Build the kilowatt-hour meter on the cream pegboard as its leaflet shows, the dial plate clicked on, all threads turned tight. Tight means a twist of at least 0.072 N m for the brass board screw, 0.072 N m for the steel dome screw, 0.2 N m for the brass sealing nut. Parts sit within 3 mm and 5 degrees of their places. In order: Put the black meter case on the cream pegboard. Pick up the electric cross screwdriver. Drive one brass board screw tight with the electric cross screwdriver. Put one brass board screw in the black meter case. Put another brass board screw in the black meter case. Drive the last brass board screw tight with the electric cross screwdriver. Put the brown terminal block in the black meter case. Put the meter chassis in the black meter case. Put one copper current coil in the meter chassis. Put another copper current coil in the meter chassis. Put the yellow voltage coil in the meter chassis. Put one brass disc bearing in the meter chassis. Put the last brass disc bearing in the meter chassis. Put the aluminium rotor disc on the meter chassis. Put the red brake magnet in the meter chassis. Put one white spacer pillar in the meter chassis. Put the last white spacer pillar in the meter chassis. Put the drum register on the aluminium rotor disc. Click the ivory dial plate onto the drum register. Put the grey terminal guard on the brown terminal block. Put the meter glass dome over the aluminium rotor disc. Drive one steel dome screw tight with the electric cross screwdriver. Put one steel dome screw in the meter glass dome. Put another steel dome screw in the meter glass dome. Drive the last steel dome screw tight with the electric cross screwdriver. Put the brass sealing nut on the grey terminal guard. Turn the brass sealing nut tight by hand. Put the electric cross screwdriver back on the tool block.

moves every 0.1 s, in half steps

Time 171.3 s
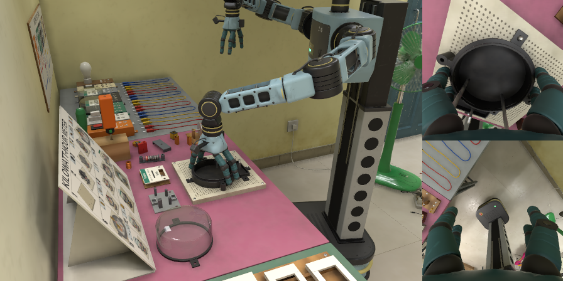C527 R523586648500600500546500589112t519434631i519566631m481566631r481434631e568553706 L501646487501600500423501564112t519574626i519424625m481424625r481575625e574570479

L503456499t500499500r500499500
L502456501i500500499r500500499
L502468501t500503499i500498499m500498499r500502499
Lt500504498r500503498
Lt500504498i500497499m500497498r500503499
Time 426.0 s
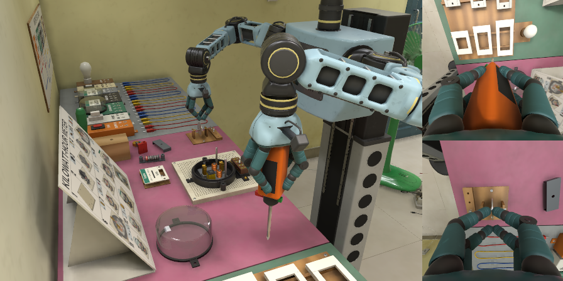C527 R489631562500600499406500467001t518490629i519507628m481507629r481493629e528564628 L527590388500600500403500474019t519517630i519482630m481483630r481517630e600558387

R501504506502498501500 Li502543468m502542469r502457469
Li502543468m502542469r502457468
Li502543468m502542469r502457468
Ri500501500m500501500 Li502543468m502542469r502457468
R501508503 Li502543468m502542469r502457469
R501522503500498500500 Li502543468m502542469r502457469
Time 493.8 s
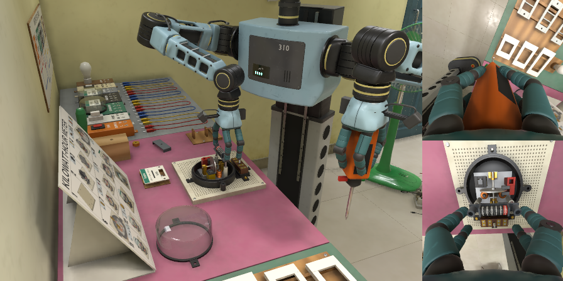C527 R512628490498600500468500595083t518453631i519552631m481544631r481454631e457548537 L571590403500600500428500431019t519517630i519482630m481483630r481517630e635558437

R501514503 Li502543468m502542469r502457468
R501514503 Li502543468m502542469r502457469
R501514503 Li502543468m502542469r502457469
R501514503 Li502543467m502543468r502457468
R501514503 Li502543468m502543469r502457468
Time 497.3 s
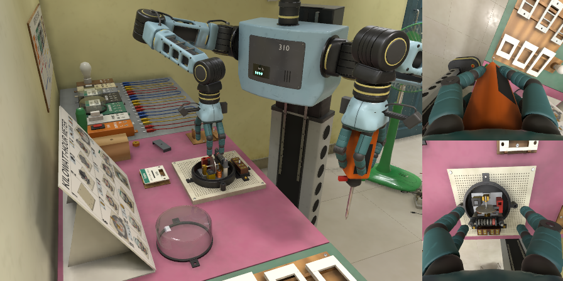C527 R495623491499600499467500594091t518446631i519554631m481553631r481447631e450547549 L571590403500600500428500431019t519517630i519482630m481483630r481517630e635558437

R339544510501498498500 Li502543468m502542469r502457468
R342550510500498500500 Li502543468m502542469r502457469
R352554509 Li502543468m502543469r502457469
R367558510 Li502543467m502543468r502457468
R397560509501498503500 Li502543468m502543468r502457468
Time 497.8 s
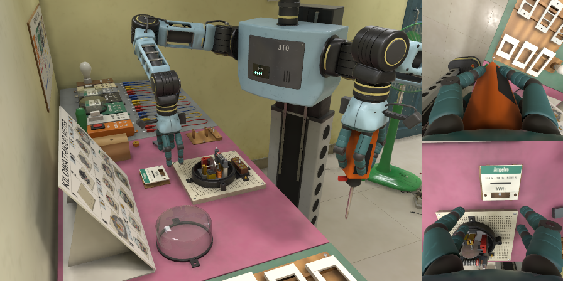C527 R466633492501600500466500594091t518446631i519554631m481553631r481447631e445554562 L571590403500600500428500431019t519517630i519482630m481483630r481517630e635558437

R428558506 Li502543468m502542468r502457468
R459544506 Li502543468m502542469r502457469
Li502543468m502542469r502457469
R493510503 Li502543468m502543469r502457468
Li502543468m502543469r502457468
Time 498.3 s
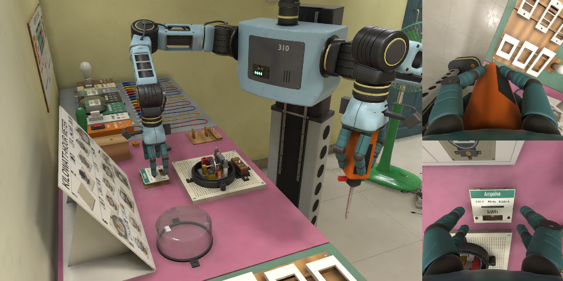C527 R456640492500600500465500594091t518446631i519554631m481553631r481447631e445558563 L571590403500600500428500431019t519517630i519482630m481483630r481517630e635558437

Li502543468m502543468r502457468
Li502543468m502542468r502457468
R501500503t500497501i500503500m500504500r500497500 Li502543468m502542469r502457469
R501510503 Li502543468m502542469r502457469
R501526503t500498500m500503500r500497500 Li502543467m502543468r502457468
R501538503 Li502543467m502543468r502457468
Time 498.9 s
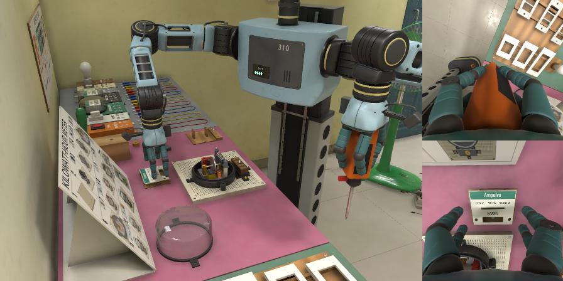C527 R456643492500600500465499594097t518443631i519556631m481556631r481444631e445558562 L571590403500600500428500431019t519517630i519482630m481483630r481517630e635558437

R501542503 Li502543468m502542468r502457468
R501536503498500499500 Li502543468m502542468r502457468
R501528503 Li502543468m502542469r502457469
R501516503 Li502543468m502542469r502457469
Li502543468m502543469r502457468
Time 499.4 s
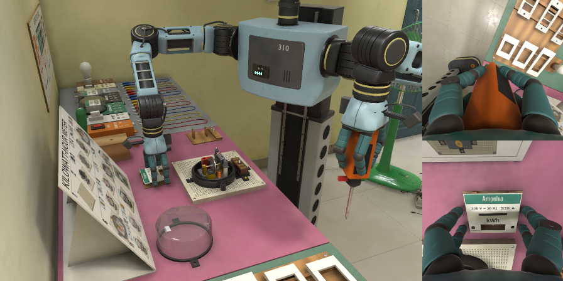C527 R456649492500600500465500594097t518443631i519557631m481556631r481444631e445561561 L571590403500600500428500431019t519517630i519482630m481483630r481517630e635558437

Li502543467m502543468r502457468
Li502543468m502543468r502457468
Li502543468m502542468r502457468
Li502543468m502542468r502457468
Rt500504500i500496500m500497500r500503500 Li502543468m502542469r502457469
Rt500506500i500495500m500496500r500504500 Li502543468m502542469r502457469
R499500504t500506500i500495500r500504500 Li502543467m502543468r502457468
Rt500506500i500495500m500496500r500504500 Li502543468m502543468r502457468
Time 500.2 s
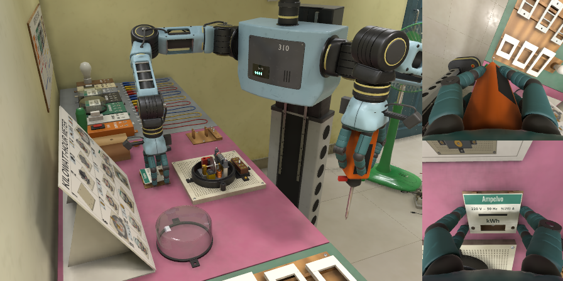C527 R456649492500600500465500594087t518449631i519552631m481553631r481447631e445562561 L571590403500600500428500431019t519517630i519482630m481483630r481517630e635558437

Ri500495500m500496500r500504500 Li502543468m502542468r502457468
Rt500501500i500499500m500496500r500504500 Li502543468m502542468r502457468
R501498503t500503500i500497500m500498500r500502500 Li502543468m502542469r502457469
Rt500512501i500484501m500486501r500514501 Li502543468m502542469r502457469
Rt500520500i500471500m500473500r500526500 Li502543467m502543468r502457468
R501496503t500523499i500466498m500468498r500531498 Li502543468m502543468r502457468
R501490503t500520499i500469498m500471498r500528498 Li502543468m502542468r502457468
R503472502t500518500i500472499m500473499r500525499 Li502543468m502542468r502457468
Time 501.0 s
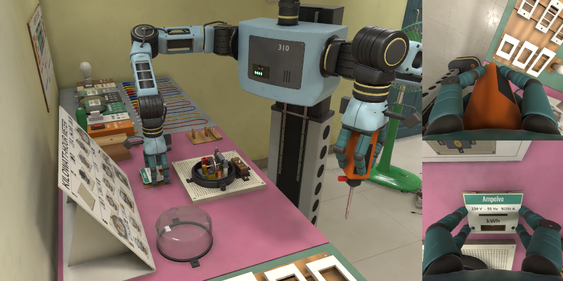C527 R456649492500600500465500594082t519452631i519550631m481550631r481452632e445561561 L571590403500600500428500431019t519517630i519482630m481483630r481517630e635558437

R506452502t500516500i500475500m500476500r500522500e500474507 Li502543468m502542469r502457469
R534430500t500515500i500477500m500479500r500519500e503462499 Li502543468m502542469r502457469
R568414496t500514500i500478500m500480500r500518500 Li502543468m502543469r502457468
R609412493i500479500 Li502543468m502543468r502457468
R636418490m500481500r500517500 Li502543468m502543468r502457468
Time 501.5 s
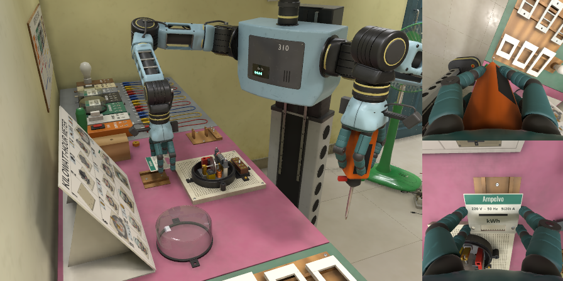C527 R464636491500600499465501594082t519452631i519550631m481550631r481452632e445555561 L571590403500600500428500431019t519517630i519482630m481483630r481517630e635558437

R653426490t500513500 Li502543468m502542468r502457468
R659434489 Li502543468m502542469r502457469
R655446491 Li502543468m502542469r502457469
R645462491 Li502543467m502543468r502457468
R613490495 Li502543468m502543468r502457468
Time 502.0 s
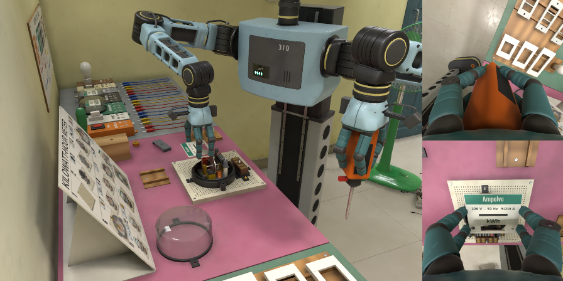C527 R491625489499600500465500594082t519452631i519550631m481550631r481452632e450548549 L571590403500600500428500431019t519517630i519482630m481483630r481517630e635558437

R576518499e526500445 Li502543468m502542468r502457468
R540528501 Li502543468m502542468r502457468
R518522503 Li502543468m502542469r502457469
Li502543468m502542469r502457469
Li502543467m502543468r502457468
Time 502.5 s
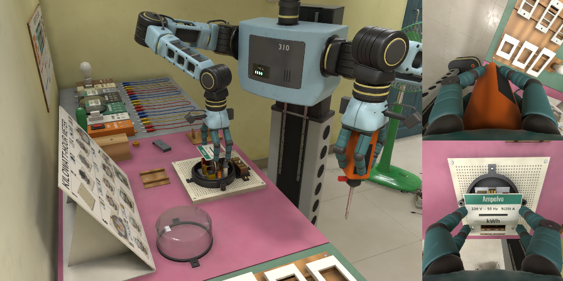C527 R503627488500600500465500594082t519452631i519550631m481550631r481452632e454548542 L571590403500600500428500431019t519517630i519482630m481483630r481517630e635558437

Li502543468m502543468r502457468
Li502543468m502542468r502457468
Li502543468m502542468r502457468
R499502502 Li502543468m502542469r502457469
R499506502501498498500 Li502543468m502542469r502457469
R499508502 Li502543467m502543468r502457468
R501508503 Li502543468m502543468r502457468
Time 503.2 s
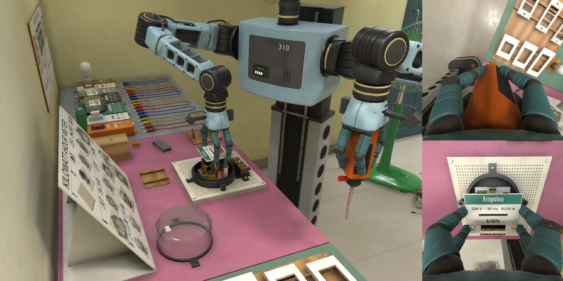C527 R503628488501600501465500594082t519452631i519550631m481550631r481452632e454549541 L571590403500600500428500431019t519517630i519482630m481483630r481517630e635558437

R501506503 Li502543468m502542468r502457468
R501506503 Li502543468m502542468r502457468
R501508503 Li502543468m502542469r502457469
R501508503 Li502543468m502542469r502457468
R501506503 Li502543467m502543468r502457468
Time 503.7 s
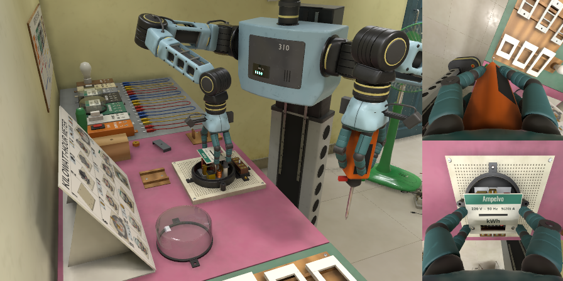C527 R503630488501600501464500593082t519452631i519550631m481550631r481452632e454550541 L571590403500600500428500431019t519517630i519482630m481483630r481517630e635558437

Li502543468m502543468r502457468
R501504503i500481500m500482500r500516500 Li502543468m502542468r502457468
R501498503r500515500 Li502543468m502542468r502457468
Li502543468m502542469r502457469
Rt500512501m500482501 Li502543468m502542469r502457469
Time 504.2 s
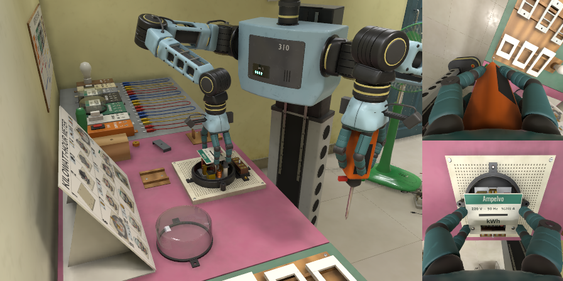C527 R503630488501600500464500593082t519452631i519551631m481550631r481452631e453550541 L571590403500600500428500431019t519517630i519482630m481483630r481517630e635558437

Li502543467m502543468r502457468
Li502543468m502543468r502457468
Li502543468m502542468r502457468
R501498503t500516500i500476500m500478500r500520500 Li502543468m502542468r502457468
R501490503i500474500m500476500r500521500 Li502543468m502542469r502457469
R501486503t500517500r500522500 Li502543468m502542469r502457468
Rt500516500r500521500 Li502543467m502543468r502457468
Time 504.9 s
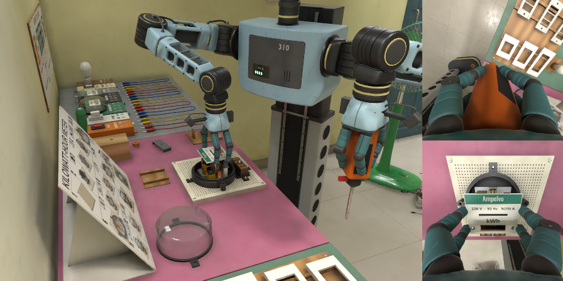C527 R503629488501600501464500593082t519452631i519550631m481550631r481451632e454549541 L571590403500600500428500431019t519517630i519482630m481483630r481517630e635558437

Rm500477500 Li502543468m502543468r502457468
Li502543468m502542468r502457468
Li502543468m502542468r502457468
Li502543468m502542469r502457469
Li502543468m502542469r502457468
Li502543467m502543468r502457468
R499502504499500502500 Li502543468m502543468r502457468
R499504504 Li502543468m502542468r502457468
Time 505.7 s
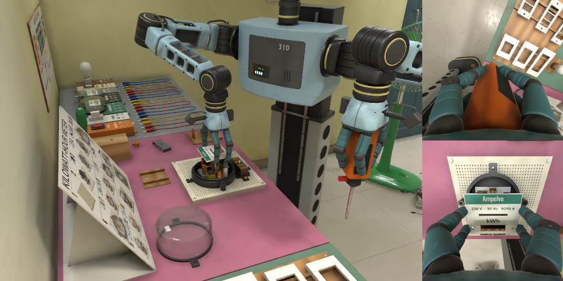C527 R503628488501600501464500593082t519452631i519550631m481550631r481451632e454549541 L571590403500600500428500431019t519517630i519482630m481483630r481517630e635558437

R499506504 Li502543468m502542468r502457468
R501506503 Li502543468m502542469r502457469
R501506503 Li502543467m502542468r502457468
R501506503 Li502543467m502543468r502457468
R501508503 Li502543468m502543468r502457468
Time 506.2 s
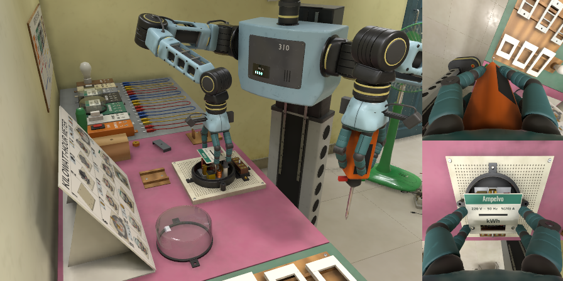C527 R503629488500600500464500593082t519452631i519550631m481550631r481451632e454550541 L571590403500600500428500431019t519517630i519482630m481483630r481517630e635558437

Li502543468m502542468r502457468
R501498503 Li502543468m502542468r502457468
Li502543468m502542468r502457468
Li502543468m502542469r502457468
Li502543468m502542469r502457468
Li502543467m502543468r502457468
